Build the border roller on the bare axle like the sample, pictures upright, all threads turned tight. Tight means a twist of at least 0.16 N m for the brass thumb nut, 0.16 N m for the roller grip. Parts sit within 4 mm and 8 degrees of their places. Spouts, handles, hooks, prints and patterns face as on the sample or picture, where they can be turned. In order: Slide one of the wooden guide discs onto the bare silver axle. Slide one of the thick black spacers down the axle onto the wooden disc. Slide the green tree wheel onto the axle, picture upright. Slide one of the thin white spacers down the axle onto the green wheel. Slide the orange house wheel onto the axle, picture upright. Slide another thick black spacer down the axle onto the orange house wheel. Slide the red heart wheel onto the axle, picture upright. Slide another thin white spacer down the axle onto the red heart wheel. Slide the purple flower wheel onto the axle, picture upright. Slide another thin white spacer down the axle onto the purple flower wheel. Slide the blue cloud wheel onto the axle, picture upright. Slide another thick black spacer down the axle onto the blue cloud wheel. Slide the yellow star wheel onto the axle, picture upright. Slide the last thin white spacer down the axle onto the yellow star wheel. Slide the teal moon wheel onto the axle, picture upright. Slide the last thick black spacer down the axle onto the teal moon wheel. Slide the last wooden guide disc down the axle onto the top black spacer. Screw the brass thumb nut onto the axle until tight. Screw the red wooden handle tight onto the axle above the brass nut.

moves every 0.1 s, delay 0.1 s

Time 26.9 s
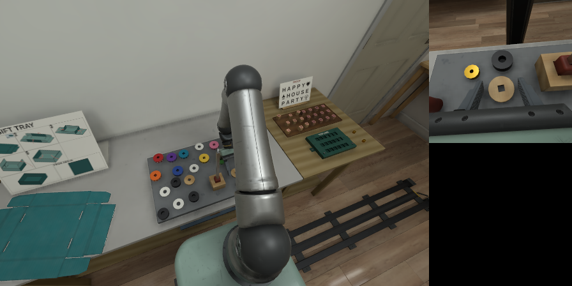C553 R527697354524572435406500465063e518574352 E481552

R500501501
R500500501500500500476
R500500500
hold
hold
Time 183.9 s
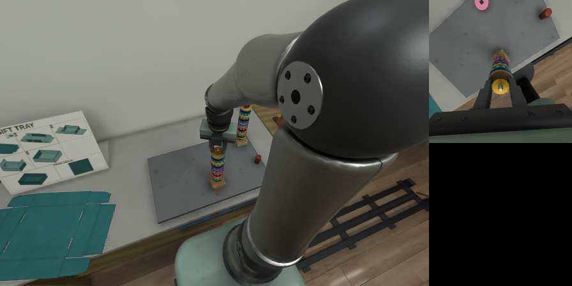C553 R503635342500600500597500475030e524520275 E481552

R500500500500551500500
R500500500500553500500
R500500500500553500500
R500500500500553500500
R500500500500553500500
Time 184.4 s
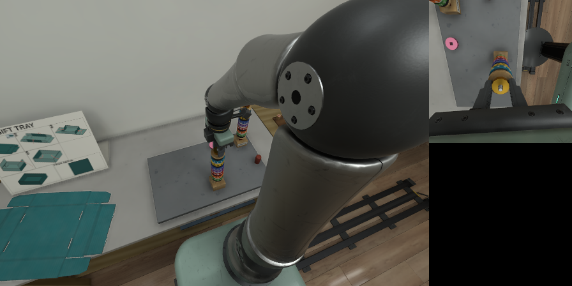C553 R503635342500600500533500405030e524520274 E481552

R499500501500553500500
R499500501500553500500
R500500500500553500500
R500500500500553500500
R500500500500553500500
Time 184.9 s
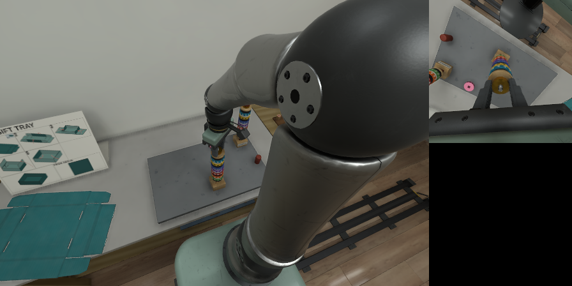C553 R503635342500600500436500423030e524520275 E481552

R500500501500553500500
R500500500501553500500
R500500500501553500500
R500500500500553500500
R500500501500553500500
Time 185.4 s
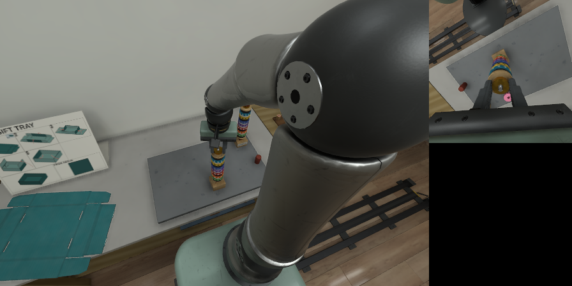C553 R503635342500600500401500514030e524520275 E481552

R500500501500553500500
R500500500501553500500
R500500500501554500500
R500500500501553500500
R500500501500553500500
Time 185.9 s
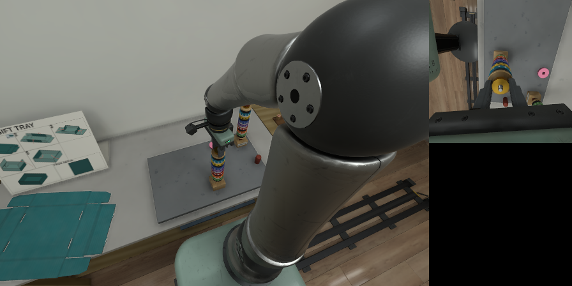C553 R503635342500600500461500592030e524520275 E481552

R500500501501553500500
R500500500501553500500
R500500500501553500500
R500500501501553500500
R500500501501551500500
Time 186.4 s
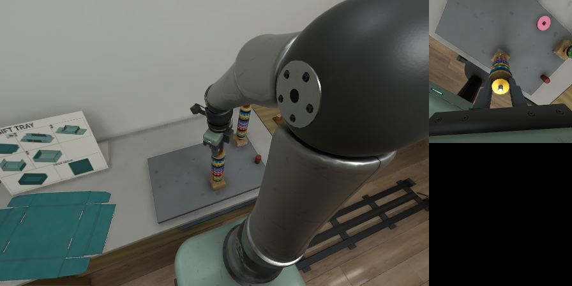C553 R503635342500600499558500581030e524520275 E481552

R500500500501539500500
R500500500500525500511
R500500500500512500500
hold
hold
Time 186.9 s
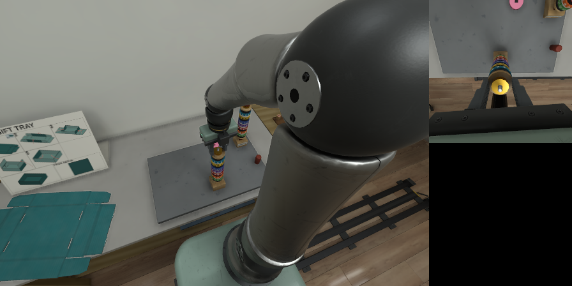C553 R503635342500600500591500541041e524520275 E481552

hold
R500500500500483500500
R500500500500466500500
R500500500500457500500
R500500500500453500500
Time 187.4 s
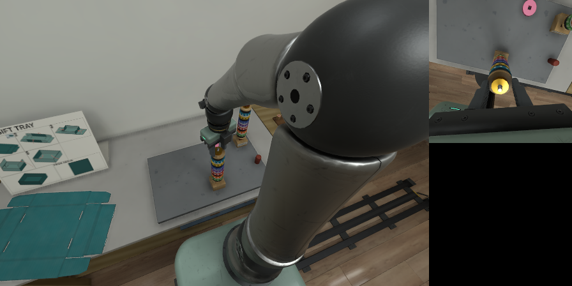C553 R503635342500600500566500575041e524520275 E481552

R500500500500452500500
R500500500500452500500
R500500500500452500500
R500500500500451500500
R500500500500451500500
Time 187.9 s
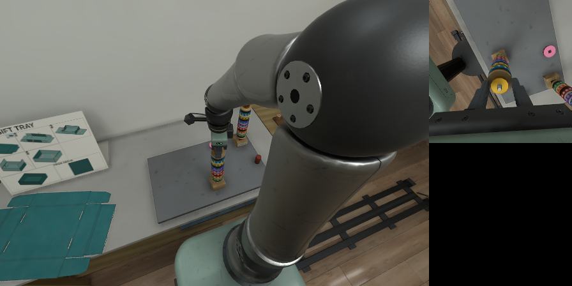C553 R503635342500600500488500599041e524520275 E481552

R500500500500451500500
R500500500500452500500
R500500500500452500500
R500500500500451500500
R500500500500453500500
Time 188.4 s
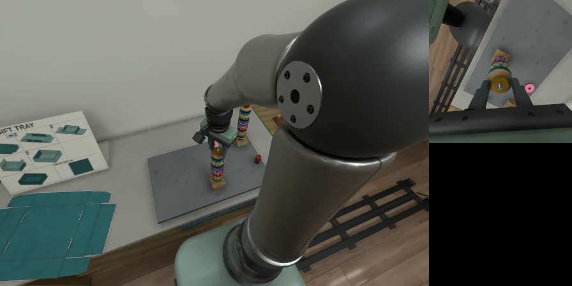C553 R503635342500600500408500540041e524520275 E481552

R500500500500465500500
R500500500500478499500
R500500500500489499500
R500500500500497500500
hold
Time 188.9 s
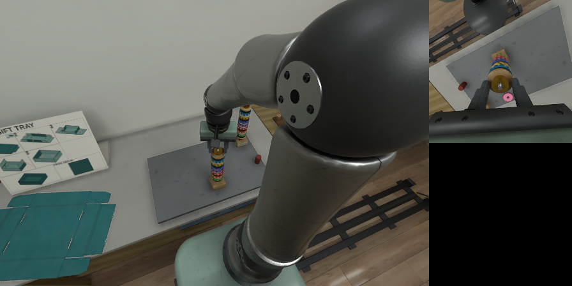C553 R503635342501600500400501502041e524520275 E481552

R500500500500500500477
hold
hold
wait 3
R500500500500518500500
R500500500500538500500
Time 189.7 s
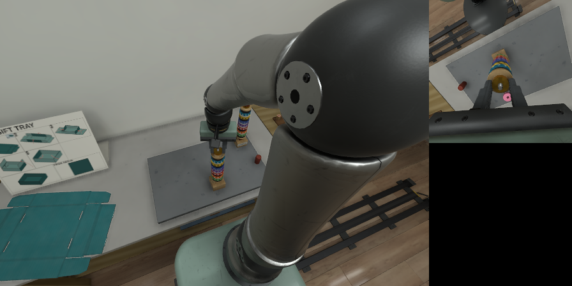C553 R503635342501600500400501502030e524520275 E481552

R500500500500547500500
R500500500500551500500
R500500500500554500500
R500501500500554500500
R500500500500554500500
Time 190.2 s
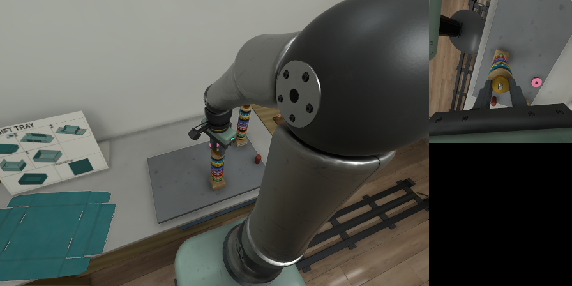C553 R503635342501600500439501579030e524520275 E481552

R499500500501552500500
R499500500501540500500
R500501500501525501500
R500501501500513501500
hold
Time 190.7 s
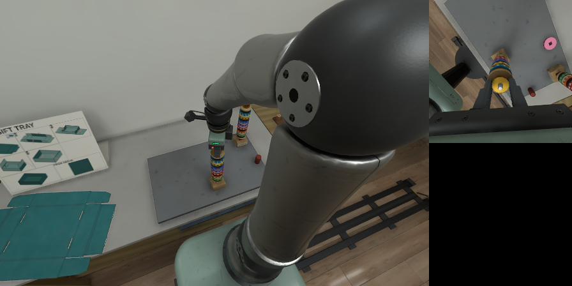C553 R503635342500600499515501599030e524520275 E481552

hold
hold
R499500500501513500500
R499500500501525500500
R500500500500524500500
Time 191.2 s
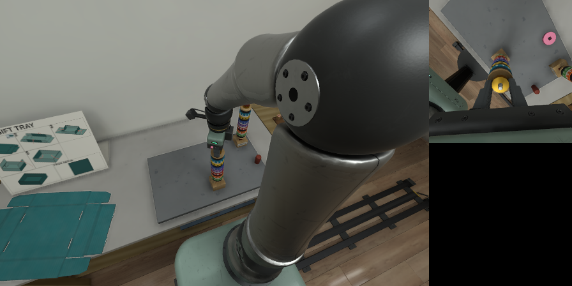C553 R503635342500600499527501596030e524520275 E481552

R500500500500517500500
R500500500500509500500
hold
hold
R500500501500501500515
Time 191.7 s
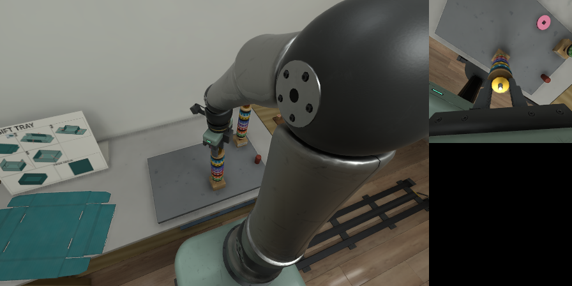C553 R503635342500600499550500586030e524520275 E481552

hold
hold
hold
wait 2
R502490501500490500500
R506481502500479500500
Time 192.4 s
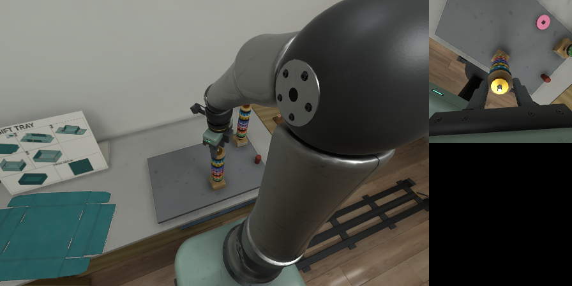C553 R503634342500600499549501587045e524520274 E481552

R510487504500467500500
R512498506500457500500
R513506507500454500500
R514510506500453500500
R514513506500452500500
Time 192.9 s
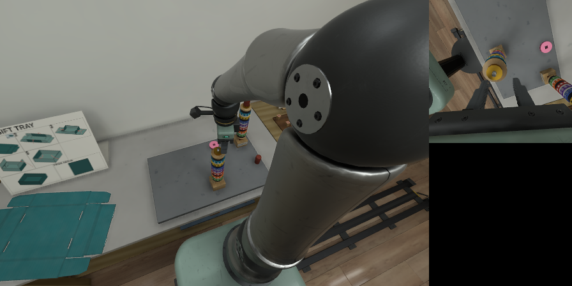C553 R509631345500600500487500599045e525519273 E481552

R515515506500452500500
R516516506500453500500
R516517507500453500500
R518519509500453500500
R521522511500452500500
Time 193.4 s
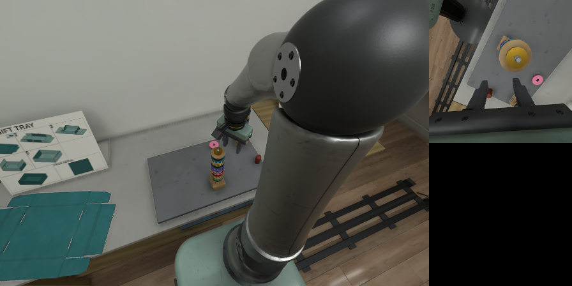C553 R517639348500600500414500550045e525520281 E481552

R524526514500452500500
R527530516501453499500
R530534518501457499500
R532536520500463500500
R532538521500470500500e525521544
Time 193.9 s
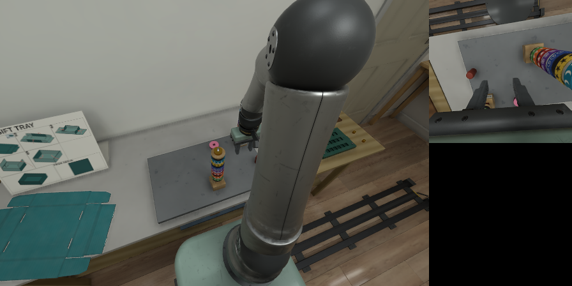C553 R531655357500600500406500465045e528525300 E481552

R531538521500477500500
R532538521501483500500
R531537520501489500500
R525531516500494499500
R519523512500497499500
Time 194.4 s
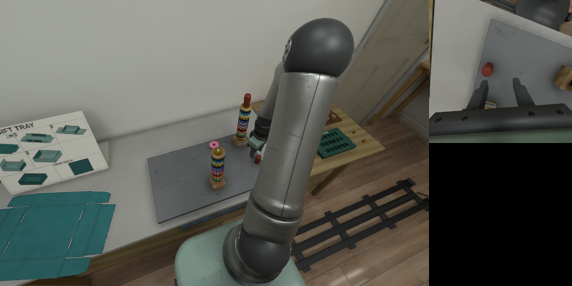C553 R550678369500600500429500430045e544542326 E481552

R510512507
hold
hold
hold
R500513500
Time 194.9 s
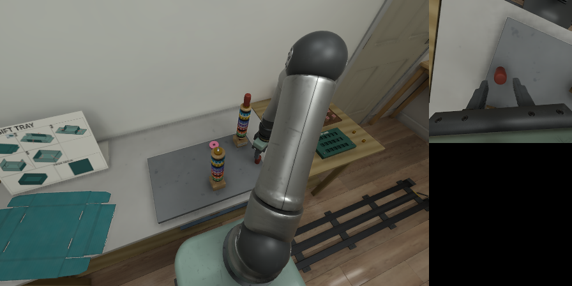C553 R554683372500600500430500428045e546545329 E481552

R500525500
R500527500
R500521500
R500513500
R500506500500500500471
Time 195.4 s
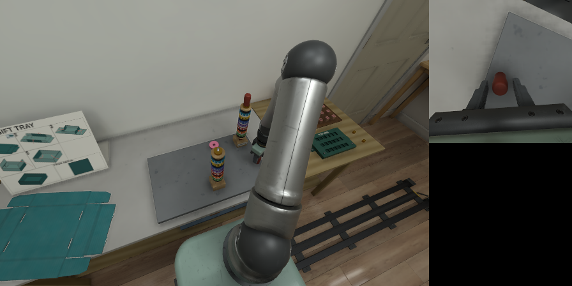C553 R554693372500600500430500428045e547552335 E481552

hold
hold
hold
hold
hold
R499487499
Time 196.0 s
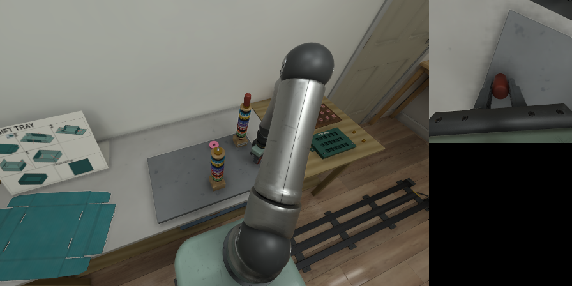C553 R554695371500600500430500428028e547553336 E481552

R497473498
R491461494
R486454491
R481452487
R477453485500499500500
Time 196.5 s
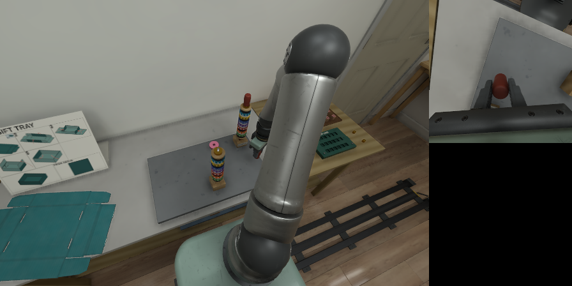C553 R549676368500600500430501428028e543541325 E481552

R475455484500494500500
R474456483500486501500
R475456484499474501500
R476457486499463500500
R478461488500457500500
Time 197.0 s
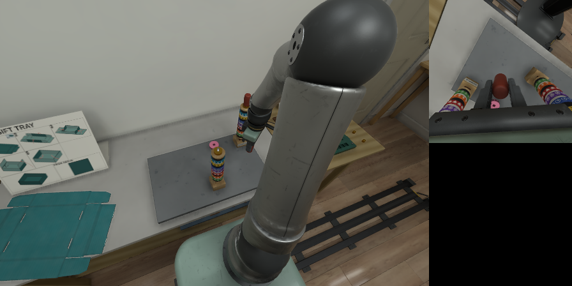C553 R535651359500600501455501411028e534526301 E481552

R481466490500454500500
R483470492499453500500
R483473493499453500500
R483475492500452500500
R482477491500453500500
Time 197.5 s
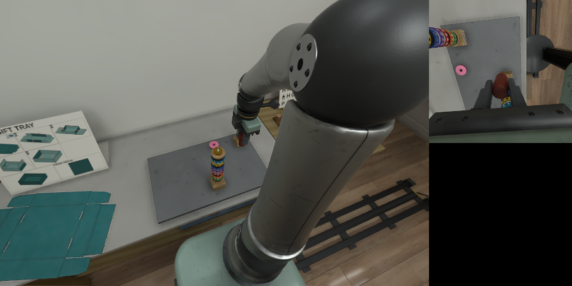C553 R525633354500600500542500409028e529521282 E481552

R479479490500453500500
R475480488500452500500
R470484484499453501500
R467489481499455501500
R471495483500465500500
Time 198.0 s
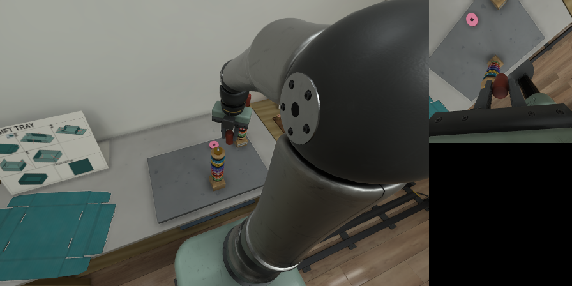C553 R511622347500600500597500477028e524519270 E481552

R478499486500478500500
R489501492500490500500
R497501498500497500500
hold
hold
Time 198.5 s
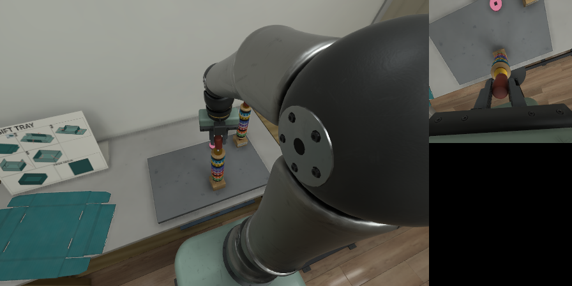C553 R503622342500600500600500507028e522519265 E481552

R499503500500502500500
R499506500500503500500
R499507501500503500500
R500505501
R500503500500501500500
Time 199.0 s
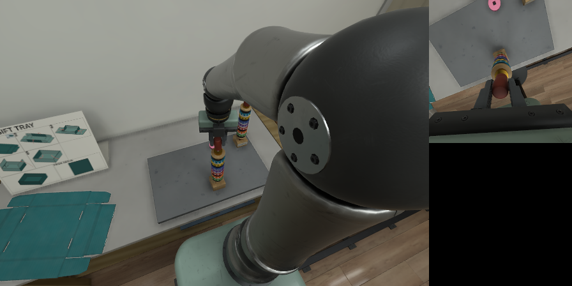C553 R503624342500600500600500503028e522519267 E481552

hold
hold
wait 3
R500502500
R500504499
R501506499
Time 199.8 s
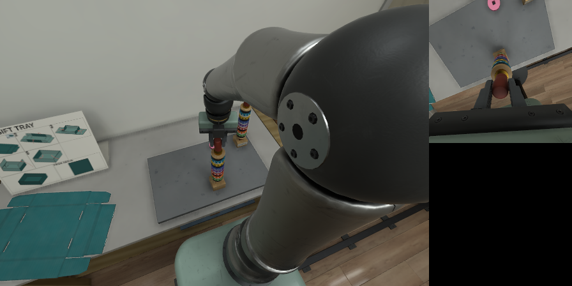C553 R503625342500600500600500502028e522519267 E481552

R501506500
R501504500
hold
hold
R500504500500518500500
R500504500500537500500
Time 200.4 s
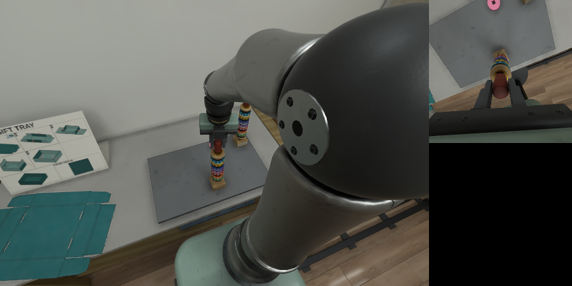C553 R503626342500600500600500502028e523519268 E481552

R500504500499547500500
R500504500499553500500
R500504500500555500500
R499504500500555500500
R499504501500554500500
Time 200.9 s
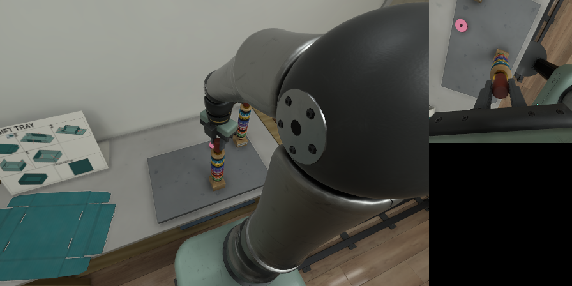C553 R503626342500600500565500424028e522519268 E481552

R500504501500554500500
R500504501500555501500
R500504501500555501500
R500504501500555500500
R500504500500555500500
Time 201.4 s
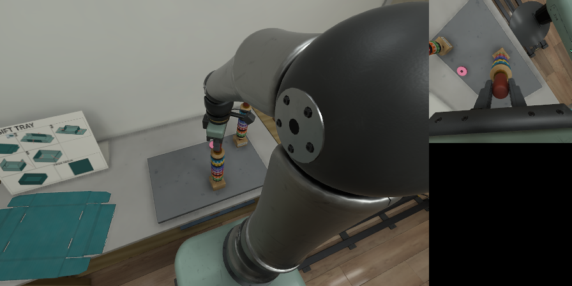C553 R503626343500600501468500405028e522519268 E481552

R501504500500554500500
R501504500500554500500
R501504500500555501500e497500502
R500504500500555501500e496500502
R500504500499555500500e498501502
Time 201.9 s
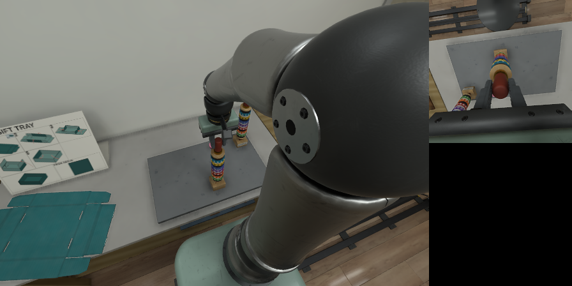C553 R503626343500600501400501490028e521519268 E481552

R500504500499555500500e500501502
R501504499500554501500e500500502
R501504499500555501500
R500504499500555500500
R500504499500555500500
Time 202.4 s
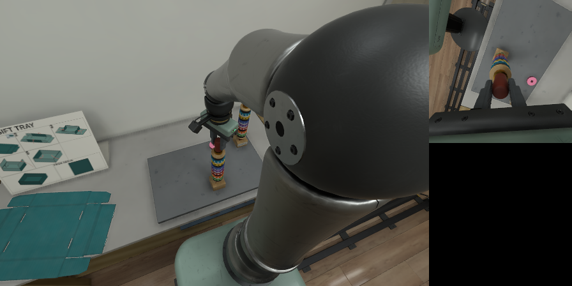C553 R503626343500600500433500574028e520519268 E481552

R500504499500555500500
R500504499500555500500
R500504500500555501500
R500504500500555501500
R500504499500554500500
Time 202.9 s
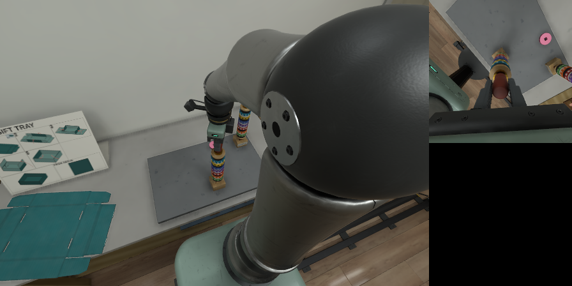C553 R503626342500600500531500595028e520519268 E481552

R499504499500552500500e495501499
R499504499500540500500
R500504500500526500511
R500504500500514500500
hold
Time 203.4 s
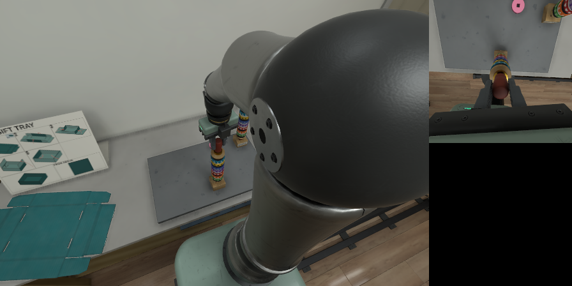C553 R503627342500600500590500543037e518520267 E481552

hold
hold
hold
R500499500500481500500
R500499500500462500500
R500500500500453500500
